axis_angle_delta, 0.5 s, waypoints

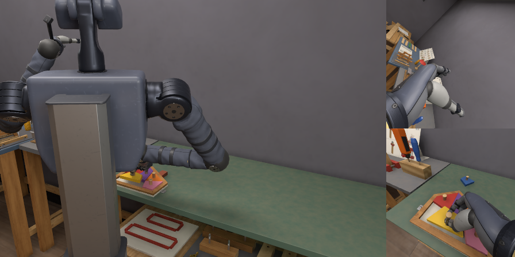R 476 -50 867, 26 45 -86, 89 -45 4, 2, tips 15 35 124, 16 60 125, 7 45 63, -10 42 56, -22 42 51. L 573 187 1445, 82 -57 2, -57 -82 -2, 96, tips 15 12 123, 21 -106 124, 4 -106 125, -13 -107 122, -28 -104 102. Base. Camera -853 -199 1515, 94 -9 -32, -9 -100 1

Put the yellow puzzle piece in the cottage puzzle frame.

right position: 0.1 0.1 -1.3; rotation: 0.48 0.10 -0.87 2.3; gripper: 0.0; thumb: 0.2 1.0 -0.4; index: 0.1 -1.1 -0.3; middle: 0.0 0.0 0.0; ring: 0.0 0.0 0.0; little: 0.0 0.0 0.0
left position: 0.0 0.0 0.0
base: 0.0 0.0 0.0
